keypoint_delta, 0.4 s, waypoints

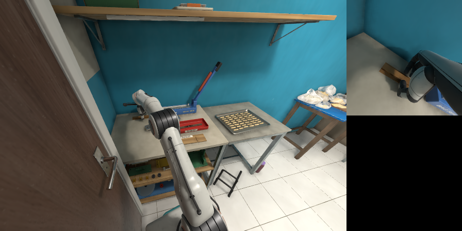R -269 615 824, -1 100 0, -19 0 98, 12, tips 24 43 155, 25 91 156, 9 62 105, -14 57 93, -30 55 84. Camera 1423, 0 59 81, 100 0 0

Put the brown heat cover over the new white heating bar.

R500509499501500497499499505t500501500i500500500m500500500r500500499l500500500
